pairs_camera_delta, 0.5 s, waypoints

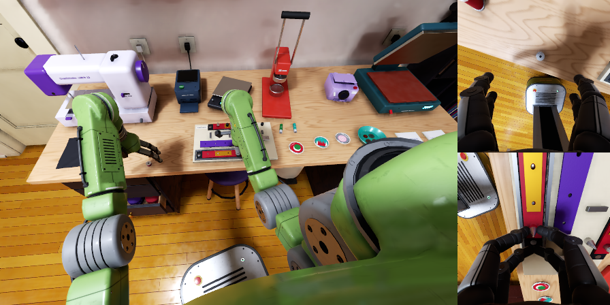R 57 -9 770, 14 53 83, -7 -83 55, 9, tips 18 -13 146, 18 12 147, -18 6 144, -18 -6 144. L -323 35 674, 0 55 83, 93 -31 21, 126, tips 18 74 147, 18 -74 147, -18 -74 147, -18 74 147. Camera 677, 0 -55 -84

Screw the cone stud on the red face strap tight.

R: position x=-5 y=+11 z=-8 rotation rx=-0.3 ry=+27.1 rz=+41.0 grip=-9 thumb thumb_x=+0 thumb_y=+7 thumb_z=-3 index index_x=+0 index_y=-12 index_z=-5 middle middle_x=+0 middle_y=-4 middle_z=-2 ring ring_x=+0 ring_y=+5 ring_z=-2 | L: position x=+0 y=+0 z=+1
